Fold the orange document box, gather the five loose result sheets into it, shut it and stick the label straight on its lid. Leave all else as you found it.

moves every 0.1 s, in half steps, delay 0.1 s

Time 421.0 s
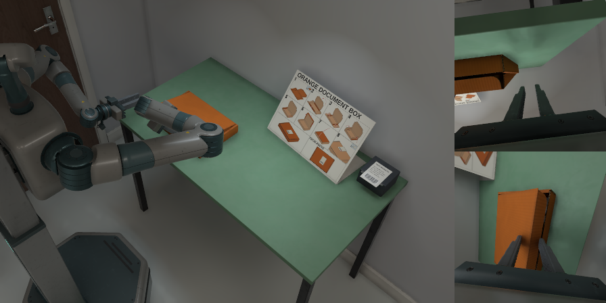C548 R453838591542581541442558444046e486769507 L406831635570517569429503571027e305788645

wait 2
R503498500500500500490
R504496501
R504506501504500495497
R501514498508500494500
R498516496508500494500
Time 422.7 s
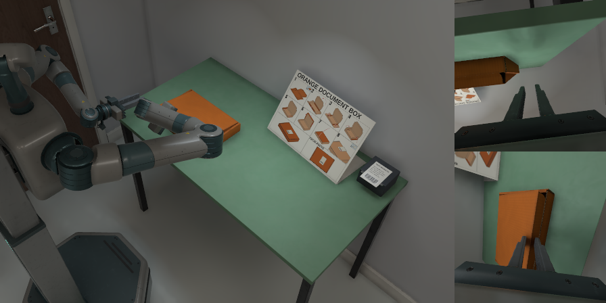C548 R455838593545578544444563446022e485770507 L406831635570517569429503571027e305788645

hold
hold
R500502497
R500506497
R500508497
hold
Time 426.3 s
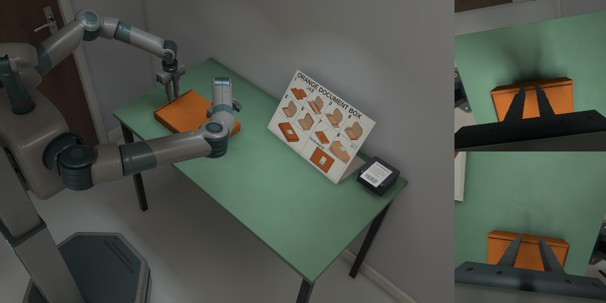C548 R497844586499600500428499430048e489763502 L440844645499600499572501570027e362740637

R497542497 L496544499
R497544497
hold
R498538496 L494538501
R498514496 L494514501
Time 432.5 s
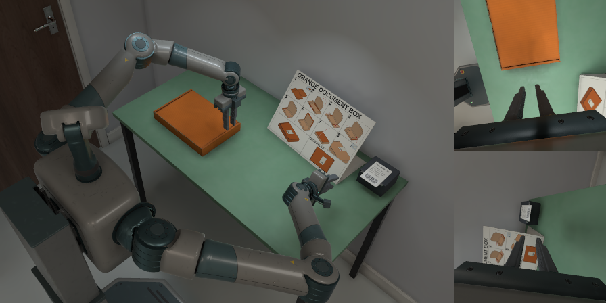C548 R603820503564547561465588468030e560769379 L507819573500600500572500569027e425725569

B500469500
B500478500
B500487500
hold
hold
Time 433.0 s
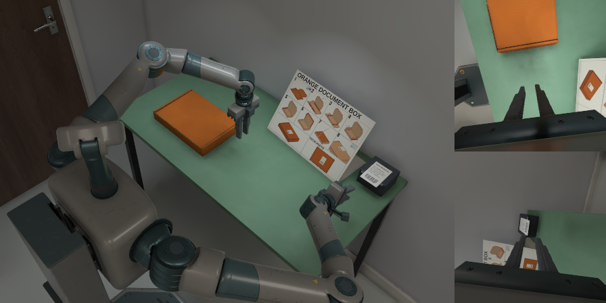C548 R614820492564547561466588468030e571769368 L518818562500600500572500569027e436725559

hold
hold
hold
hold
hold
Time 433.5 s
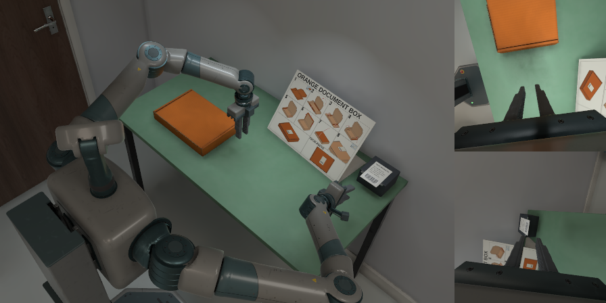C548 R614820492564547560466588468030e571769368 L518819563500600500572500569027e436725558

hold
R530508533
R564520564
R589530587
R586528587
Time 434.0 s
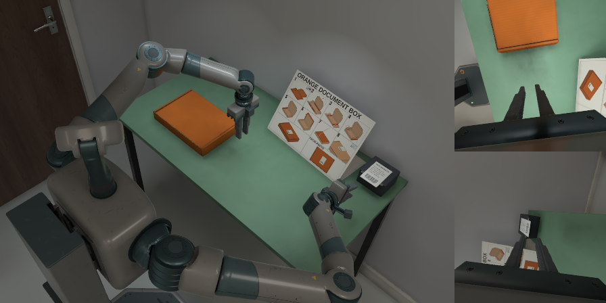C548 R619822497564547561466588468030e572770374 L518818562500600500572500569027e436725558

R557516560
R524502528
hold
hold
hold
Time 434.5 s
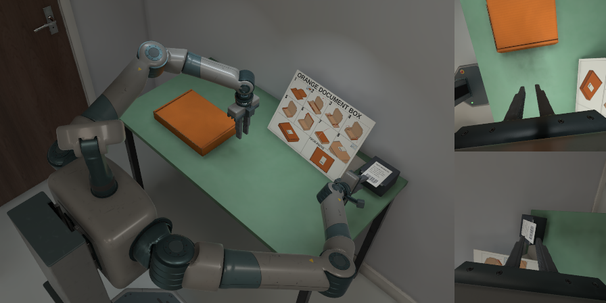C548 R631826509564547560466588468030e571772387 L518819562500600500572500569027e436724558

R499500502
hold
L497500500
L497500500
L499500502
L499500502
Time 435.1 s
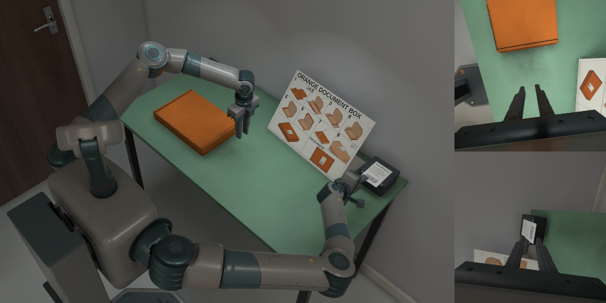C548 R631826509564547560466588468030e571773387 L518819562500600500572500569027e436725558

hold
hold
hold
R503516505510500488500
R511536512520500475500e477586509
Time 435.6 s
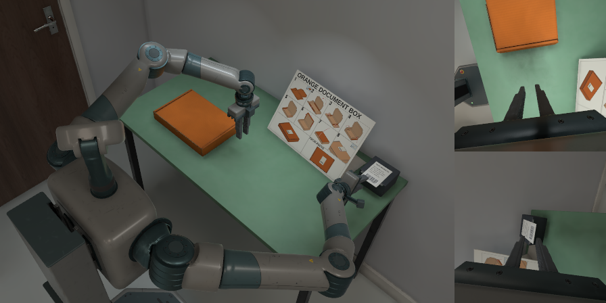C548 R631826509565546561466589468030e571773387 L518819563500600500572500569027e437725558

R519554518528500469500e463618519
R534548531528500469500
R542542540525498474500
R542528540515500482500
R534514534
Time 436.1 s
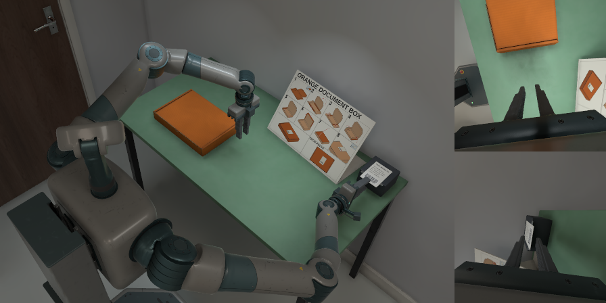C548 R639836516571520567485598486030e564794392 L518819563500600500572500569027e437725558

R519500521
R508496509
hold
hold
hold
hold
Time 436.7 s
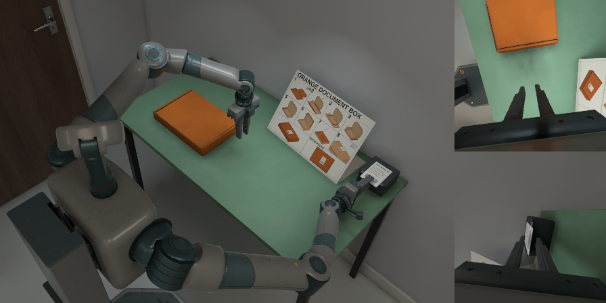C548 R643838519572517567487598488030e561799400 L518819563500600500572500569027e437725558

hold
R497494500 L497498497
hold
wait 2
R498496499500500500470
hold
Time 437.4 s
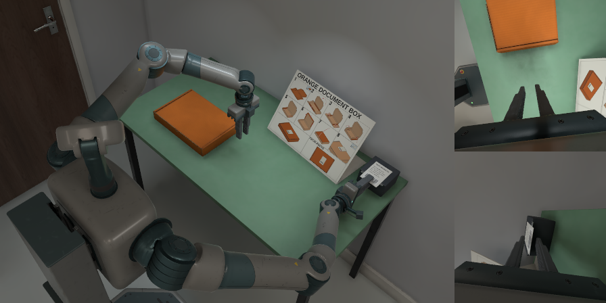C548 R643837520572517567488598488030e561799400 L518819563500600500572500569027e437725558

hold
hold
R496500499
R497488500
R499474502
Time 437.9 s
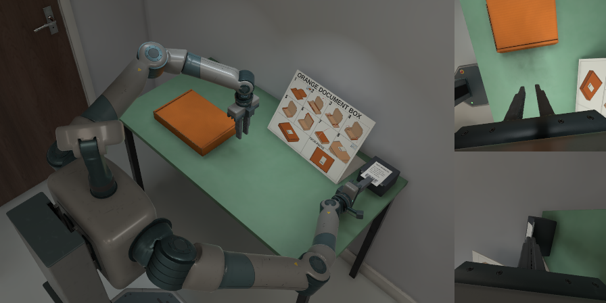C548 R643837520572517567488599489000e561799400 L518819563500600500572500569027e437725558

R502458504495500506500
R505450507492498509500
R506446508488498511500 L496496499
R499446502487500513500
R472430484483500517500e537392484
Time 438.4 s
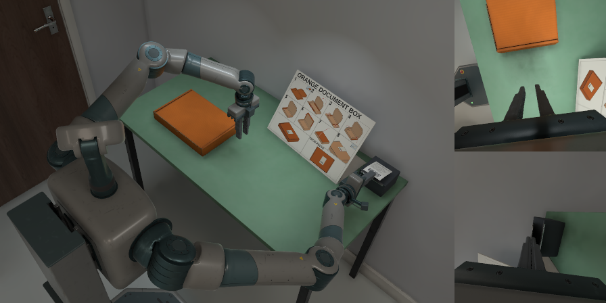C548 R644829521571523567483597484000e565789399 L518819563500600500572500569027e436725558

R439422464481500520500e539378460
R402434455481500520500
R377460460483498517500
R363482477488498514500
R360494493492498509500
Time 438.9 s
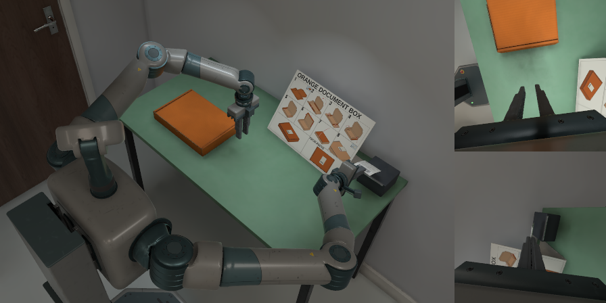C548 R626815514566541563470591471000e572768390 L518819562500600500572500569027e436725558

R359502507
R357504516497500503500e496512533
R357504524497500503500e494514547
R359506528e492514563
R361508535
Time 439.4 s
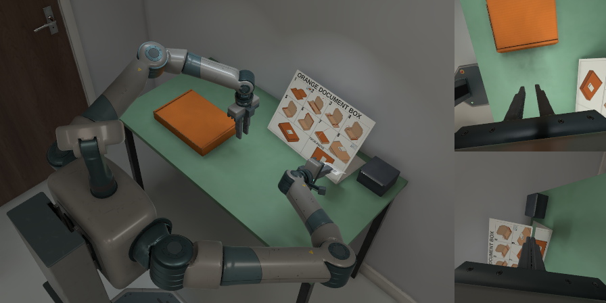C548 R595815516564546561467589468000e572768392 L518819562500600500572500569027e436725558

R363508539
R365508543499500502500
R365508546
R367508548500498500500e463528604
R367508550e456526609
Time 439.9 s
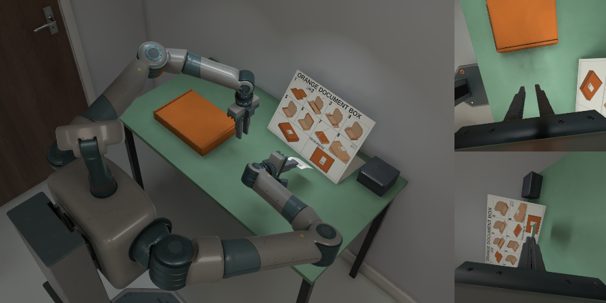C548 R564818525564547561466588467000e567774410 L518819563500600500572500569027e437725558

R370508553e449526611
R380506551
R419504531
hold
R492498501
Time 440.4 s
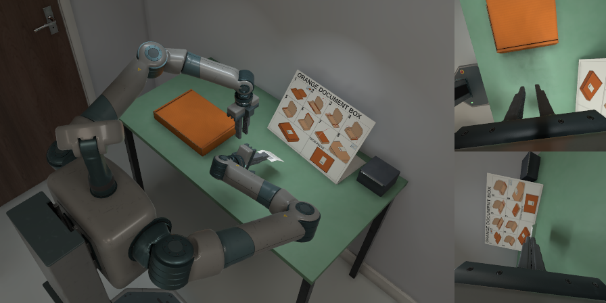C548 R540820535563547562467588467000e557780433 L518819563500600500572500569027e436725558

R500498497
hold
hold
hold
hold
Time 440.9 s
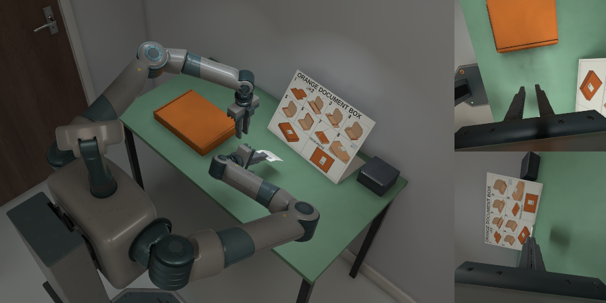C548 R539820535563547562467588467000e556780434 L518819563500600500572500569027e436725558

R500500497
hold
hold
hold
B500501500
B500505500
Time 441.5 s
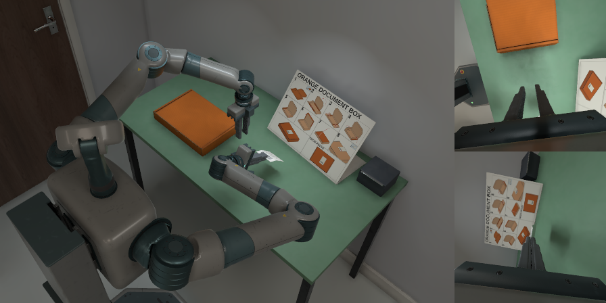C548 R539820535563547562467588467000e556780433 L518819563500600500572500569027e436725558

B500514500
B500524499
B500533499
B501541500
B501549500
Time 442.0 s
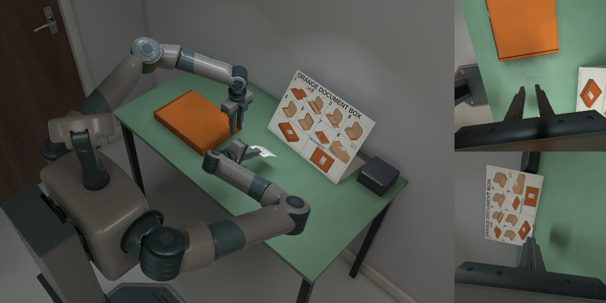C548 R532820543563547562467588467000e549781440 L510819571500600500572500569027e430725565

B500555500
B500559500
B501563500
B501567500
B500568499
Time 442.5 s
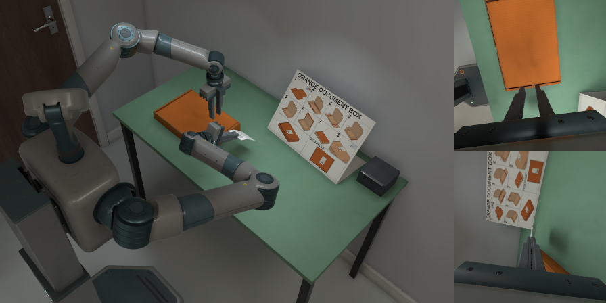C548 R510820566563547562467588467000e529780462 L488819594500600500572500569027e409725588

B500568499
B500567500
B501564500
B501560500
B500555500
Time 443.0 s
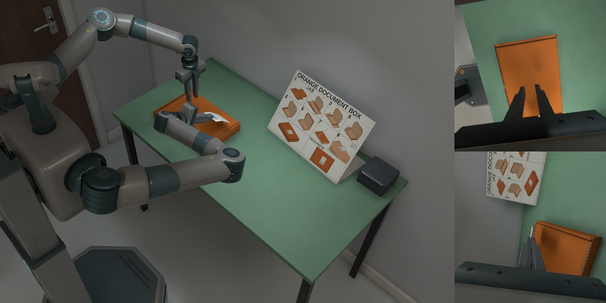C548 R484820593564547561467588467000e503780489 L463819621500600500572500569027e384725614

B500549500
B500542500
B500533500
B500524499
B501515500
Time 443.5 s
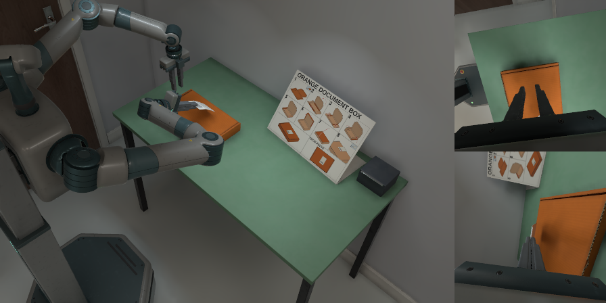C548 R468820610564547561467588467000e486780507 L447819638500600500572500569027e366725632

B501507500
hold
hold
hold
hold
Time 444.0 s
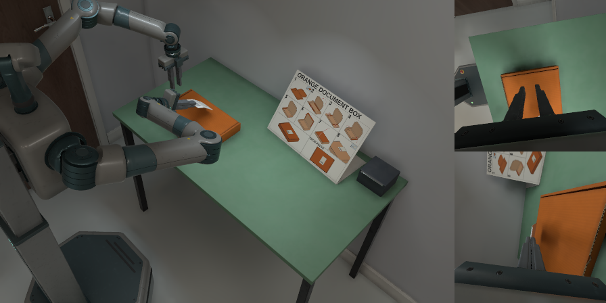C548 R467820611564547561466588468000e483781510 L446819639500600500572500569027e364725636

hold
hold
hold
hold
R492520501
R486542504 L502500494
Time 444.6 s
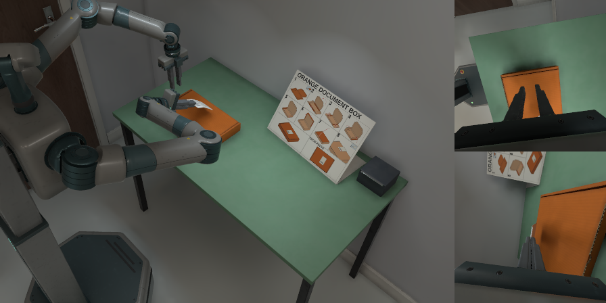C548 R467820612564547561467588467000e483780510 L445819639500600500572500569027e364725636

R486550504 L529510475
R490542499 L559522451
R488540490 L581532434e589538447
R484542482 L586538431
R483544480 L582548433501498498500
